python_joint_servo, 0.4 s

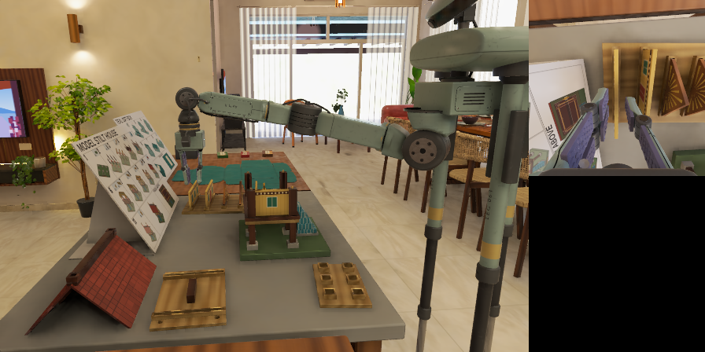R joints 36 101 -86 40 -86 101 -82, 886 -186 93, -1 0 -100, -100 7 1, 23. Torso joints 582. Base. Camera 742 996 384, -7 -97 -24, -100 7 -2
arm.servo_j([0.629, 1.760, -1.509, 0.695, -1.495, 1.763, -1.425])
arm.gripper.move(0.023)
torso.move(0.582)
base.move(0.000, 0.000, 0.000)

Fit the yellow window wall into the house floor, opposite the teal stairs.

arm.servo_j([0.633, 1.754, -1.512, 0.710, -1.499, 1.753, -1.417])
